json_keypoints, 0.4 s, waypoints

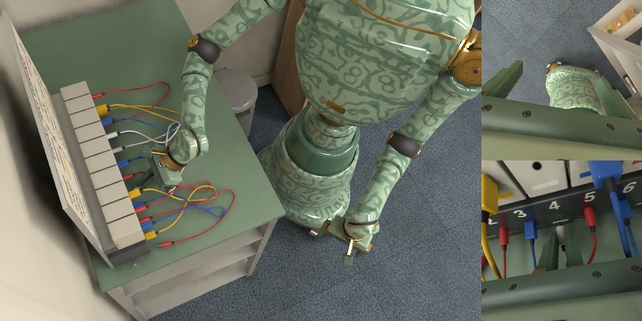R 609 -357 889, 58 -42 -70, -58 -81 1, 11. L 431 198 789, 0 0 -100, 0 -100 0, 110. Base. Camera 934 40 2041, -42 -16 -89, -50 87 8
{"right": {"points": [539.8, -307.1, 972.5, 618.5, -344.6, 888.6, 600.4, -370.1, 888.8]}, "left": {"points": [431.3, 197.6, 909.2, 431.1, 132.7, 789.2, 431.1, 262.7, 789.2]}, "base": [0.0, 0.0, 0.000]}

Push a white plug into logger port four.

{"right": {"points": [543.6, -309.8, 971.7, 619.0, -351.9, 887.8, 607.4, -368.2, 887.9]}, "left": {"points": [431.0, 198.1, 908.9, 430.9, 133.2, 788.9, 430.9, 263.2, 788.9]}, "base": [-0.1, -0.2, 0.000]}
